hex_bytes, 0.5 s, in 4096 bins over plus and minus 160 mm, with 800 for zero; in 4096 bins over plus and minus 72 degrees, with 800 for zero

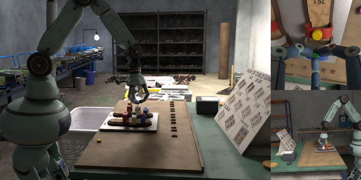R 6 349 1317, 7 98 -16, 59 9 80, 12, tips 0 -15 132, 12 7 132, -13 7 132. Base. Camera 1299, 0 21 98, 100 1 0

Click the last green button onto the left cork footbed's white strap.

7FF7FE816800800800FFF800800800800800800800800800800800800
